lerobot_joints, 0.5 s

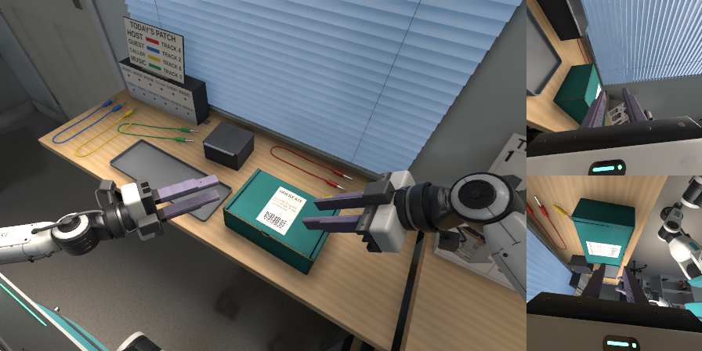R joints 70 57 -77 95 118 -62 -63, 484 -146 194, 2 71 -71, -100 3 0, 40. L joints -10 39 -38 122 -64 -16 -1, 446 75 161, 85 -53 -5, 6 0 100, 40. Torso joints 347. Base. Camera 180 -182 634, 58 29 -76, 50 -86 4
{"right_j1.pos": 70.5, "right_j2.pos": 57.1, "right_j3.pos": -76.9, "right_j4.pos": 94.5, "right_j5.pos": 118.2, "right_j6.pos": -62.0, "right_j7.pos": -62.8, "right_grip.pos": 31, "left_j1.pos": -10.5, "left_j2.pos": 39.3, "left_j3.pos": -37.9, "left_j4.pos": 122.3, "left_j5.pos": -64.0, "left_j6.pos": -15.9, "left_j7.pos": -1.0, "left_grip.pos": 31, "t1.pos": 347.0, "forward.pos": 0.0, "left.pos": 0.0, "turn_left.pos": 0.0}

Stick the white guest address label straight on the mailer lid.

{"right_j1.pos": 70.5, "right_j2.pos": 57.3, "right_j3.pos": -76.6, "right_j4.pos": 94.2, "right_j5.pos": 118.5, "right_j6.pos": -62.6, "right_j7.pos": -63.2, "right_grip.pos": 31, "left_j1.pos": -10.4, "left_j2.pos": 39.3, "left_j3.pos": -37.9, "left_j4.pos": 122.3, "left_j5.pos": -63.9, "left_j6.pos": -15.9, "left_j7.pos": -1.0, "left_grip.pos": 31, "t1.pos": 347.1, "forward.pos": -0.1, "left.pos": 0.1, "turn_left.pos": 0.0}
